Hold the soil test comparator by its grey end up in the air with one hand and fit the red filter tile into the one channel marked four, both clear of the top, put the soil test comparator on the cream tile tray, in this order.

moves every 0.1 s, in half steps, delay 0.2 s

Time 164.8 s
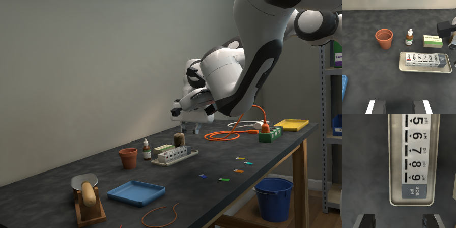C509 R514566557482597482428500569049e618481507 L513536501436551558566498575028e558473365

R518474489
R509490495
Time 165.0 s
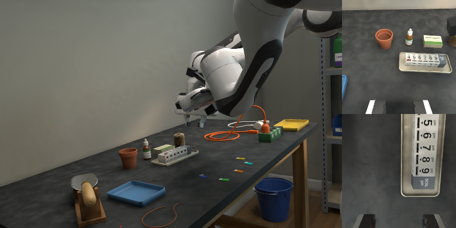C509 R518560554482597482428500569049e623475503 L513536501436551558566498575028e558473365

hold
R500500500
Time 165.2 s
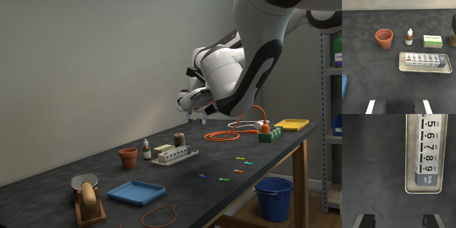C509 R520558553482597482428500569049e625473501 L513536501436551558566498575028e558473365

L500500500
hold
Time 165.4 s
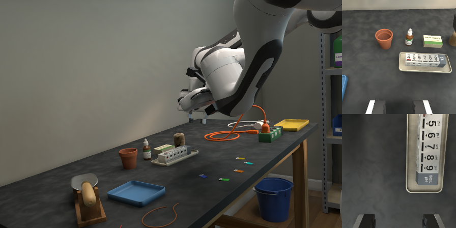C509 R520558553482597481428500569049e626472501 L513536501436551558566498575028e558473365

hold
hold
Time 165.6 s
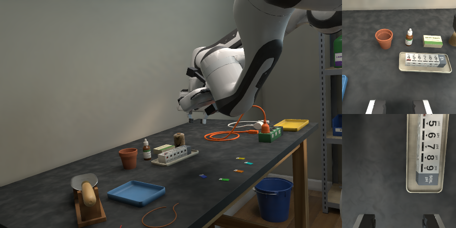C509 R520558553482597481428500569049e626472501 L513536501436551558566498575028e558473365

hold
hold
